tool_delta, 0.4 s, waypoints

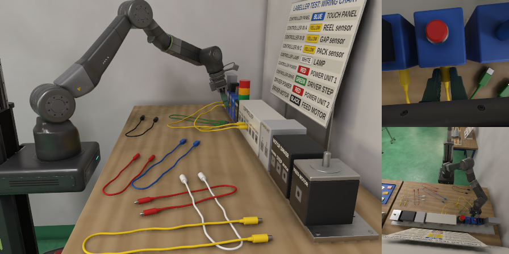R 157 322 1363, 31 95 2, 6 0 -100, 13. Base. Camera 1242, 0 30 95, 100 1 0

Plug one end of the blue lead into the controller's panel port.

R499500499500500500512 B500500500
